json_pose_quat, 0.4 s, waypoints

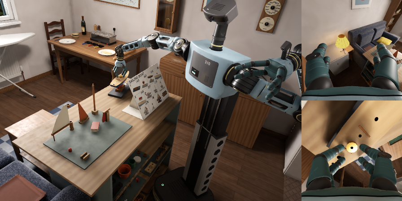R 286 -726 142, 0 0 -100, 100 -9 0, 34, tips 18 -25 131, 19 26 131, -19 25 131, -19 -25 131. L 306 407 646, 94 -10 -33, -9 -100 2, 112, tips 19 66 131, 19 -66 131, -19 -66 131, -19 66 131. Base. Camera 900 751 924, -45 -71 -54, -87 49 8
{"right": {"position": [0.286, -0.726, 0.142], "rotation": [0.000, -0.740, -0.673, -0.001], "gripper": 0.034, "thumb": [0.018, -0.025, 0.131], "index": [0.019, 0.026, 0.131], "middle": [-0.019, 0.025, 0.131], "ring": [-0.019, -0.025, 0.131]}, "left": {"position": [0.306, 0.407, 0.646], "rotation": [0.037, 0.814, -0.031, 0.579], "gripper": 0.112, "thumb": [0.019, 0.066, 0.131], "index": [0.019, -0.066, 0.131], "middle": [-0.019, -0.066, 0.131], "ring": [-0.019, 0.066, 0.131]}, "base": [0.000, 0.000, 0.000]}

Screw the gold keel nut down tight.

{"right": {"position": [0.304, -0.718, 0.141], "rotation": [0.000, -0.289, -0.957, 0.001], "index": [0.019, 0.025, 0.131], "middle": [-0.019, 0.024, 0.131]}}
